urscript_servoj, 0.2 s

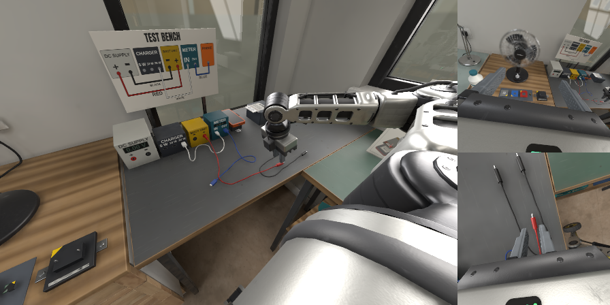R joints 93 90 -103 123 72 -95 134, 307 -445 52, -6 -31 -95, -98 19 0, 23. L joints 121 121 -42 129 -53 82 11, 209 368 437, 92 -26 -29, -27 -96 2, 110. Torso joints 422. Base. Head -39 41. Camera 106 -53 423, 59 -47 -66, -63 -78 0
servoj([1.6226, 1.5729, -1.7893, 2.1453, 1.2495, -1.6521, 2.3463]) # right
rq_move(202) # right
servoj([2.1205, 2.1153, -0.7330, 2.2574, -0.9234, 1.4321, 0.1865]) # left
rq_move(0) # left
set_torso([0.422])
set_base([0.000, 0.000, 0.0000])
set_head([-0.6752, 0.7190])

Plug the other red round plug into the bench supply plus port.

servoj([1.6155, 1.5744, -1.7937, 2.1433, 1.2432, -1.6420, 2.3459]) # right
set_base([0.000, 0.000, 0.0003])
set_head([-0.6727, 0.7181])
